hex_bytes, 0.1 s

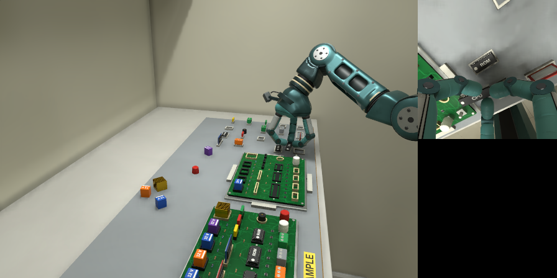R 224 351 801, 0 100 0, 98 0 18, 14, tips 0 -17 137, 11 6 135, -14 8 137. Base. Camera 388, 0 38 92, 100 0 0

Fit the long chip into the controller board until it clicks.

72B77C7AC8008007E4FFF800800800800800800800800800800800800
